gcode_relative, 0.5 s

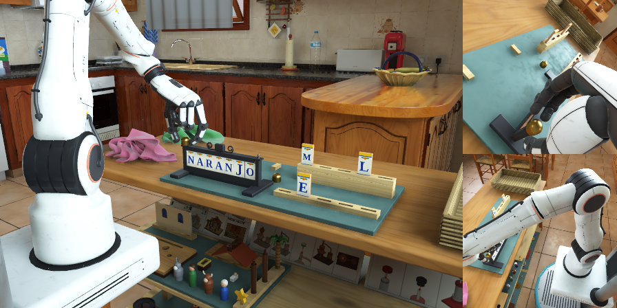R 544 122 128, -1 1 -100, 27 -96 -1, 37, tips 21 37 177, 34 96 178, 9 96 178, -14 57 94, -30 56 84. Camera -350 -650 425, 79 54 -29, 56 -83 -1

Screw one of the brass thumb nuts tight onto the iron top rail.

G91 G1 X-0.4 Y-0.3 Z0.1 A-0.5 B-0.1 C49.0 S37.6
